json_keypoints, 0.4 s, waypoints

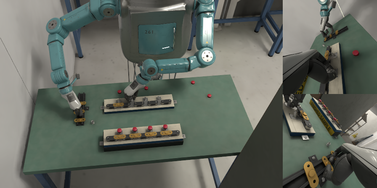R 410 -443 13, 0 0 -100, 90 43 0, 3, tips 18 33 106, 19 59 107, 7 44 66. L 368 -161 37, -3 0 -100, -49 87 1, 3, tips 15 -34 124, 16 -59 125, 7 -45 63. Base. Camera 1254 -188 1170, -63 6 -78, 10 100 -1
{"right": {"points": [410.1, -443.1, 133.4, 399.4, -448.1, 13.4, 420.2, -438.2, 13.4], "thumb": [17.9, 33.4, 105.9], "index": [18.8, 58.8, 107.3], "middle": [6.6, 44.1, 66.2]}, "left": {"points": [371.2, -160.5, 157.2, 362.0, -150.9, 37.4, 373.4, -170.9, 37.1], "thumb": [15.0, -33.6, 123.8], "index": [15.7, -58.6, 125.2], "middle": [6.5, -44.7, 62.9]}, "base": [0.0, 0.0, 0.000]}

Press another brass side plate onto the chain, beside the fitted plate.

{"right": {"points": [409.6, -443.1, 132.8, 400.7, -447.6, 12.8, 418.7, -438.9, 12.8], "thumb": [18.6, 35.6, 103.9], "index": [19.2, 55.5, 105.0], "middle": [6.6, 43.9, 66.3]}, "left": {"points": [371.3, -160.5, 157.2, 361.2, -149.3, 37.4, 374.4, -172.5, 37.1], "thumb": [14.8, -30.5, 124.1], "index": [15.7, -60.9, 125.3], "middle": [6.5, -44.8, 63.0]}, "base": [-0.4, -0.3, 0.000]}
